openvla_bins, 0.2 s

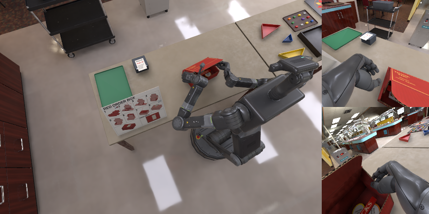R 464 -345 1374, -59 -37 71, 65 -74 16, 0, tips 16 43 124, 23 57 126, 4 55 125, -13 51 120, -27 53 109. L 215 -245 1273, 28 -21 94, 94 27 -22, 17, tips 15 -31 124, 21 -63 126, 4 -63 126, -12 -62 122, -27 -65 109. Base. Camera 1309, -3 -35 -94

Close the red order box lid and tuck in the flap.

128 128 128 128 128 128 0 128 128 128 128 128 128 128 128 128 128 128 128 128 128 128 126 108 135 103 149 155 44 128 128 128 128 128 128 128 128 128 128 128 128 128 128 128 128 128 128
